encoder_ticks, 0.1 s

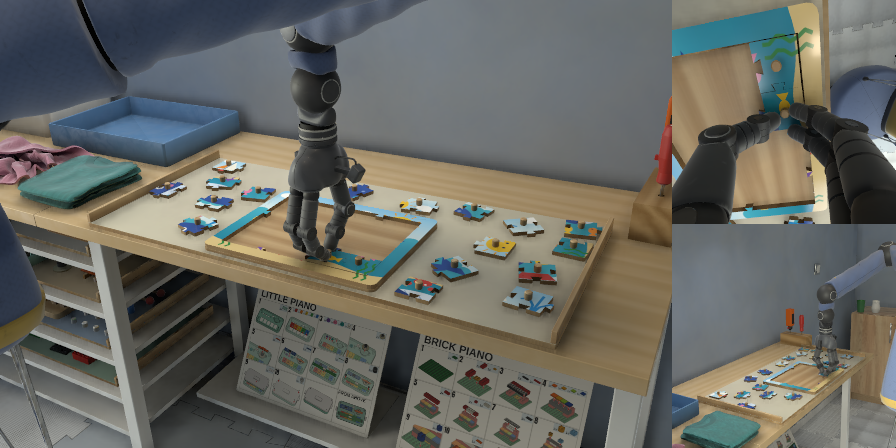R joints 108 39 -121 123 -67 1 -7, 621 -186 44, 0 0 -100, -100 4 0, 9, tips 0 -16 176, 15 16 178, -15 16 178. Torso joints 604. Camera -133 -891 570, 67 60 -43, 65 -76 -4
3277,2488,676,3450,1288,2063,1970,9,0,-16,176,15,16,178,-15,16,178,604

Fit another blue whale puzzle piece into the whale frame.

3292,2488,673,3455,1289,2075,1973,11,0,-17,176,15,17,178,-15,16,179,604
